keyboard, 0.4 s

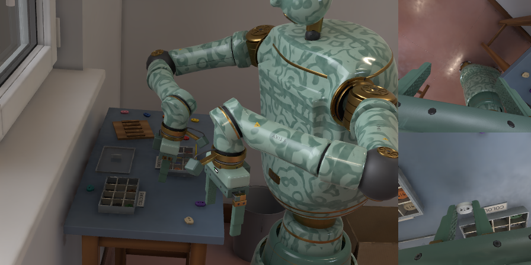R -39 813 1449, -15 99 1, -3 0 -100, 27. L 98 678 1061, 0 100 1, -39 0 92, 110. Base. Camera 868, 3 42 91, 100 -7 0

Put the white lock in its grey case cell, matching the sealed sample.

R> a99 f4 s20 q1 x27
